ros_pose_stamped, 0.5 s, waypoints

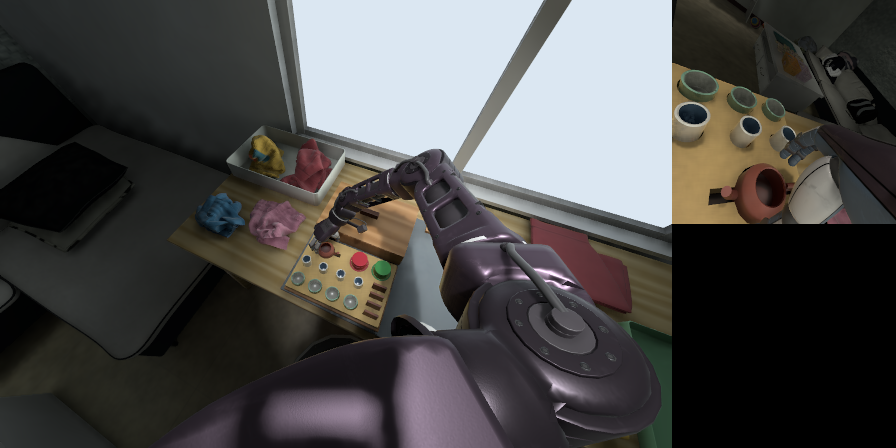R 457 -119 826, 0 0 -100, -13 99 0, 68, tips 13 -1 104, 20 79 105, 5 79 105, -9 34 55, -18 33 50. Base. Head -21 57. Camera 116 -27 1509, 50 -19 -84, -35 -94 0
pose: {position: {x: 0.4568, y: -0.1192, z: 0.8261}, orientation: {x: -0.063, y: 0.998, z: -0.002, w: 0.002}}
gripper: {position: 0.0677}
thumb: {thumb_x: 0.0128, thumb_y: -0.0011, thumb_z: 0.1044}
index: {index_x: 0.0197, index_y: 0.0790, index_z: 0.1054}
middle: {middle_x: 0.0052, middle_y: 0.0792, middle_z: 0.1054}
ring: {ring_x: -0.0087, ring_y: 0.0340, ring_z: 0.0551}
little: {little_x: -0.0183, little_y: 0.0332, little_z: 0.0495}
base: {forward: 0.0000, left: 0.0000, turn_left: 0.000}
head: {pan: -0.359, tilt: 1.001}

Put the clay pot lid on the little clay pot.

pose: {position: {x: 0.4477, y: -0.1225, z: 0.8332}, orientation: {x: -0.048, y: 0.999, z: -0.001, w: 0.001}}
gripper: {position: 0.0589}
thumb: {thumb_x: 0.0128, thumb_y: 0.0069, thumb_z: 0.1044}
index: {index_x: 0.0197, index_y: 0.0715, index_z: 0.1054}
middle: {middle_x: 0.0052, middle_y: 0.0717, middle_z: 0.1054}
little: {little_x: -0.0180, little_y: 0.0333, little_z: 0.0497}
base: {forward: -0.0001, left: -0.0002, turn_left: 0.000}
head: {pan: -0.357, tilt: 1.001}
